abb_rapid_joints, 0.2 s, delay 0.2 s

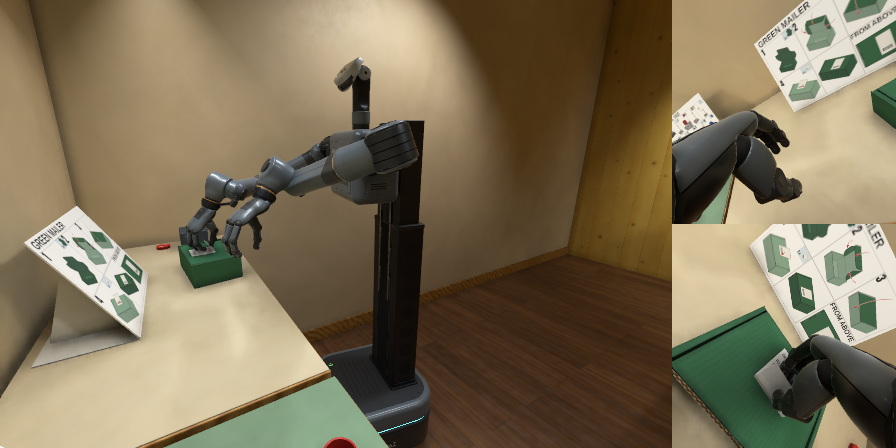R joints 55 37 -60 96 43 -78 34, 609 -58 98, -11 -28 -95, 86 45 -23, 15, tips 18 32 120, 25 61 122, 6 66 122, -14 68 121. L joints 54 88 -70 143 40 -80 104, 485 238 171, 0 -1 -100, -89 -45 1, 50, tips 17 -14 124, 27 -80 125, 6 -80 125, -16 -81 121. Torso joints 683. Base. Camera 493 1060 440, -30 -92 -25, -95 31 -1
T_ROB_R: MoveAbsJ [54.6,36.7,-60.4,96.3,42.8,-78.2,33.7], vmax, fine, tool0;
T_ROB_R: g_MoveTo 15.1;
T_ROB_R: Set_thumb [17.8,31.9,120.3];
T_ROB_R: Set_index [24.8,61.0,121.8];
T_ROB_R: Set_middle [5.6,65.9,122.3];
T_ROB_R: Set_ring [-14.4,67.5,121.3];
T_ROB_L: MoveAbsJ [53.6,88.1,-70.1,142.6,40.4,-80.0,104.0], vmax, fine, tool0;
T_ROB_L: g_MoveTo 49.8;
T_ROB_L: Set_thumb [17.0,-13.7,123.7];
T_ROB_L: Set_index [26.5,-79.8,124.8];
T_ROB_L: Set_middle [5.6,-80.1,124.7];
T_ROB_L: Set_ring [-15.6,-80.6,121.1];
Set_torso [682.6];
Set_base [0.0,0.0,0.0];

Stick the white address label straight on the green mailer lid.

T_ROB_R: MoveAbsJ [54.5,36.7,-60.5,96.2,42.5,-77.9,33.8], vmax, fine, tool0;
T_ROB_R: g_MoveTo 38.6;
T_ROB_R: Set_thumb [15.9,14.9,123.1];
T_ROB_R: Set_index [26.1,71.7,124.6];
T_ROB_R: Set_middle [5.6,72.4,124.8];
T_ROB_R: Set_ring [-14.4,72.0,121.3];
T_ROB_L: MoveAbsJ [53.7,87.9,-70.1,142.3,40.6,-80.1,103.9], vmax, fine, tool0;
T_ROB_L: g_MoveTo 49.4;
T_ROB_L: Set_thumb [17.1,-13.7,123.4];
T_ROB_L: Set_index [26.8,-79.5,124.8];
T_ROB_L: Set_middle [5.6,-80.5,124.8];
T_ROB_L: Set_ring [-16.0,-80.3,121.1];
